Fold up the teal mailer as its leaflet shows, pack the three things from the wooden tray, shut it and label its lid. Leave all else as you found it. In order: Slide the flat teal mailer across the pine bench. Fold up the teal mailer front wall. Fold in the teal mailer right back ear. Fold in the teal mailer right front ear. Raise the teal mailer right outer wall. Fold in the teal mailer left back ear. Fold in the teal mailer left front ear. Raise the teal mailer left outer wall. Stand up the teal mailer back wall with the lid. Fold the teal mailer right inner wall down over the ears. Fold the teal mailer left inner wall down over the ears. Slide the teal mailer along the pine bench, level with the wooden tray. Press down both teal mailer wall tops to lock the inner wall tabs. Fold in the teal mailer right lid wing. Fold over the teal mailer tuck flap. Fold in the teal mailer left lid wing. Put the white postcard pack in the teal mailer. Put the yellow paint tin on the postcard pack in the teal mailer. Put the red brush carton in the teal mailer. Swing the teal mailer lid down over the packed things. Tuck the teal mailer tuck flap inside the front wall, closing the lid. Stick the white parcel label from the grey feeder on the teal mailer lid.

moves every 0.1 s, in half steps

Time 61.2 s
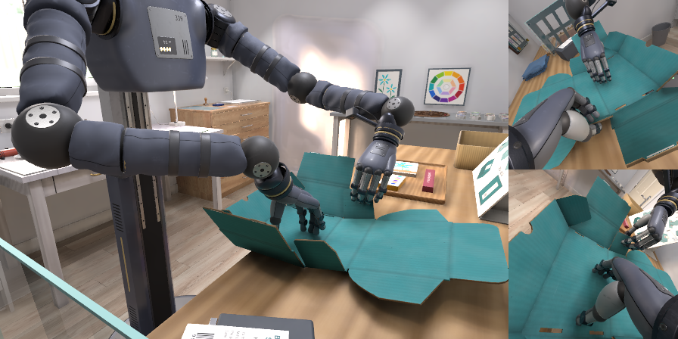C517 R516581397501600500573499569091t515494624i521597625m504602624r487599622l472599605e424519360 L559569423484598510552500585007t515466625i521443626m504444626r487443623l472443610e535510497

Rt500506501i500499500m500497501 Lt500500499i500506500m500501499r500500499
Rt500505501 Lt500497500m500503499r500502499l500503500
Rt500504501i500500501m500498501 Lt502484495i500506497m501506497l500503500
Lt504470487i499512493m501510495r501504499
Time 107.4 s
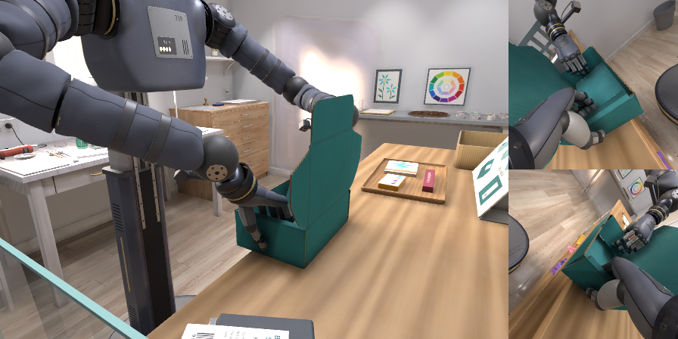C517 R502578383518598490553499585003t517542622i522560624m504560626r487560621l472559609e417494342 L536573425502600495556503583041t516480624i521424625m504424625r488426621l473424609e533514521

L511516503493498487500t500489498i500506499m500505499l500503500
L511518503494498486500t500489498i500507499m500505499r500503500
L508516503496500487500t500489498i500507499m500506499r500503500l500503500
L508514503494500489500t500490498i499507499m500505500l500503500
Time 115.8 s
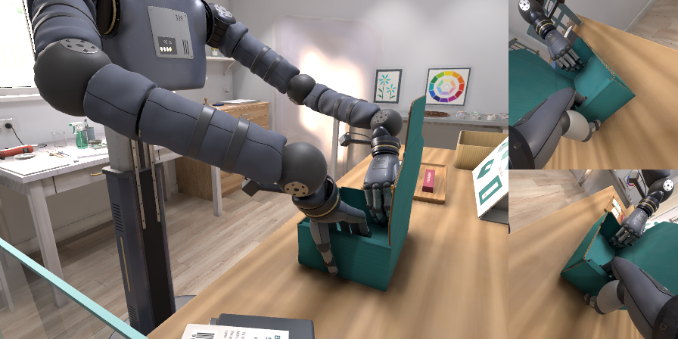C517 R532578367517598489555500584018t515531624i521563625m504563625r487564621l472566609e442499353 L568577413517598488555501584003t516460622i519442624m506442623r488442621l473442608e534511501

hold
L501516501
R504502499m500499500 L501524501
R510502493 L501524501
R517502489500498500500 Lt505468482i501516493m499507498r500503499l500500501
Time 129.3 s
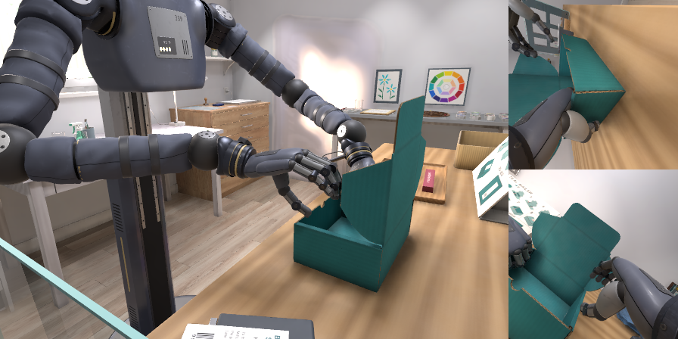C517 R525551373563574476570433474053t515513624i521580625m504581625r488581621l472583610e402527365 L568579412552579469554497584003t513461622i522443624m503442624r488441621l473441610e532516516

R504504496
hold
Rt500502500i500498500m500498500r500499501
R508474511501508501500t500505500i500495500m500494500r500495501l500496500
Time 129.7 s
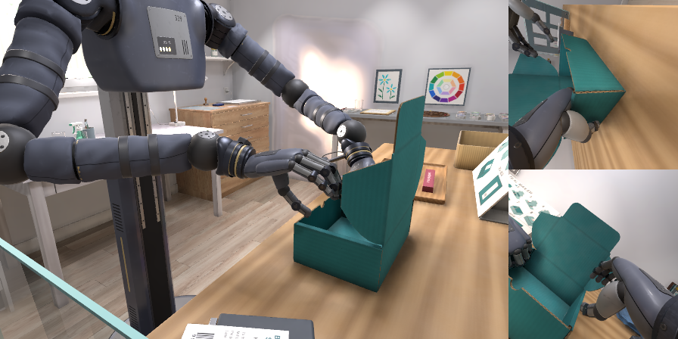C517 R525550373562574476569433474051t515514625i521579625m504579626r488580622l472583610e402527365 L568579412552579469554497584003t513461622i522443624m503442624r488441621l473441610e532516516

R513434530504522504500r500495500e542506509
R517410542504528507500t499505500i500495500m500494500r500495500e569512518
R518406544504530510500t499504500i500496500r500496500l500496500e586518533
R528408531507524513500t500505499m500498499l500496500e599510534
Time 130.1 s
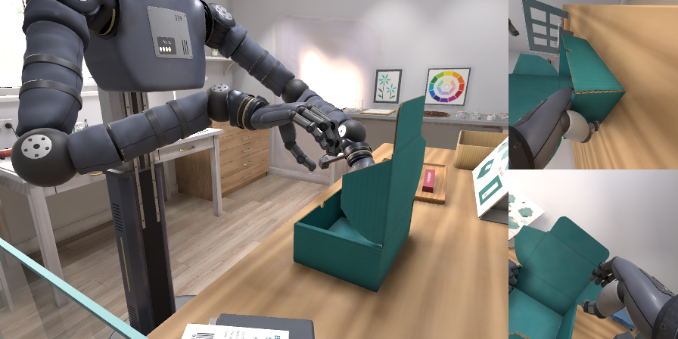C517 R527531382553578467566438458038t515520625i521573625m504573626r488574622l472578610e415530369 L568579412552579469554497584003t513461622i522443624m503442624r488441621l473441610e532516516

R541410513508516514500t500500499i500499500r500499500l501500500e607490523
R554414497510508518500t500501500l501498500e612470510
R564416487513504521500e615452504
R569420482514500520500
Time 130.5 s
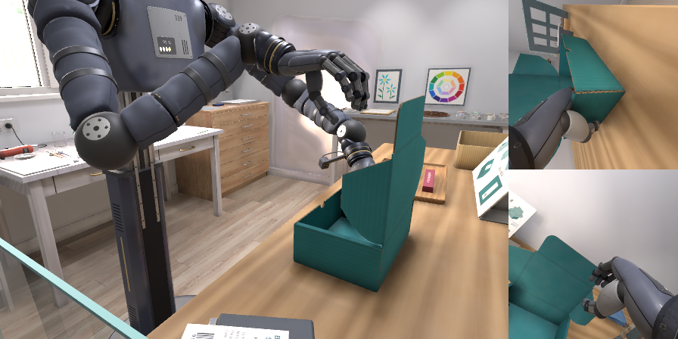C517 R538511382540587471571451449037t515521624i521572625m504572625r488573622l473575610e439524372 L568579412552579469554497584003t513461622i522443624m503442624r488441621l473441610e532516516

R574428477513500518500e596430497
R579450463511500514500m500500501e575422482
R583476448508500511500e554434483
R565510452e525470494
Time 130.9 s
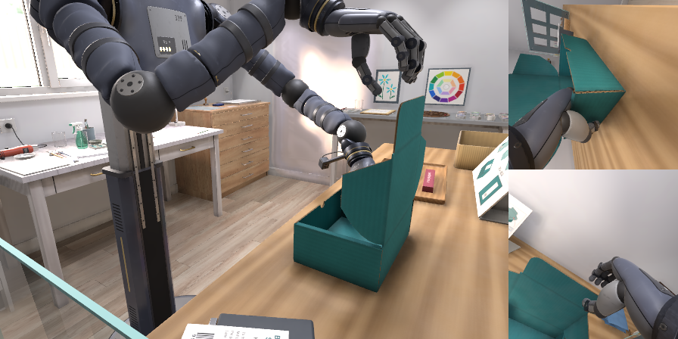C517 R554502375530593478575462446036t515521624i521572625m504572626r488573622l473575610e456509370 L568579412552579469554497584003t513461622i522443624m503442624r488441621l473441610e532516516

R535538473500500497500e497504503
R517554489497500494500e480524503
R510554490
R508540492497500497500
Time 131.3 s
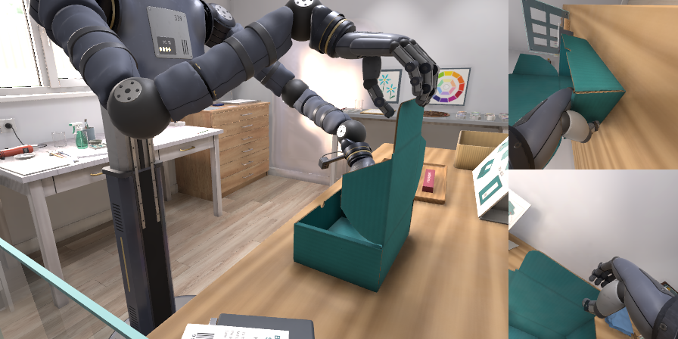C517 R556511372533592476574460447036t515521624i521572625m504572626r488573622l473575610e454511371 L568579412552579469554497584003t513461622i522443624m503442624r488441621l473441610e532516516

R507520496499500499500
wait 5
R507504496
hold
hold
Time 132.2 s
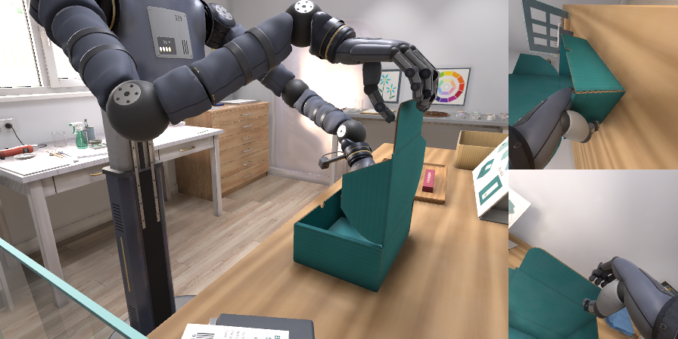C517 R557512372533591476574459447036t515521624i521572625m504572626r488573622l473575610e453512371 L568579412552579469554497584003t513461622i522443624m503442624r488441621l473441610e532516516

R503504497499500499500t500502500i500499500m500498500r500498500
R500504500497500494500t500505500i500495500m500494500r500495500l500497500
R499506501496500493500r500495500
R499506499494500494500t500504500i500495500m500494500r500495500l500497500
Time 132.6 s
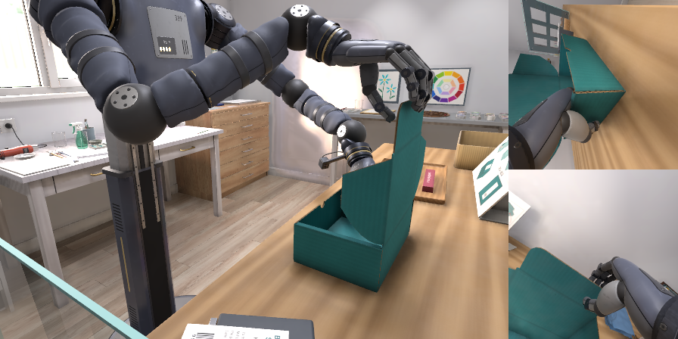C517 R556512373537589474573455448028t515525624i521569625m504568626r488569622l473573610e452514371 L568579412552579469554497584003t513461622i522443624m503442624r488441621l473441610e532516516

R499506499496500496500t500504500i500495500m500494500r500495500l500496500
R500508500497500494500t500504500i500495500m500494500r500495500
R501508501496500493500t500504500i500495500m500494499r500495500l500496500
R500506500494500494500t500504500i500495500m500494499r500495500l500495500
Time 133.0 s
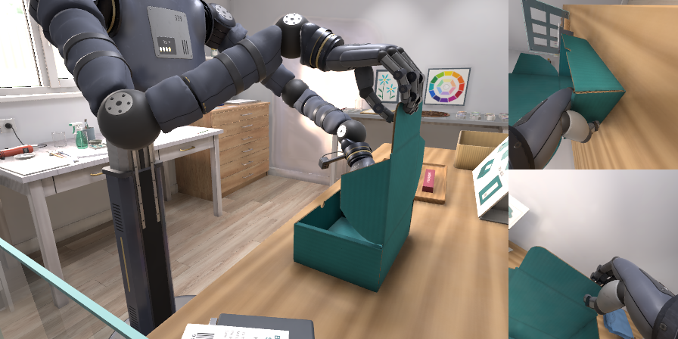C517 R555513373541586471570450450018t515530624i521563625m504561626r488563622l473569610e449516371 L568579412552579469554497584003t513461622i522443624m503442624r488441621l473441610e532516516

R499506501496500496500t500504500i500495500m500494500r500494500l500495500
R499506501497500494500t500504500i500495500m500495500r500494500l500494500
R500508500496500493500t500504500i500495500m500495500r500494500l500494500
R500506500496500493500t500504500i500495500m500500499r500494500l500494500
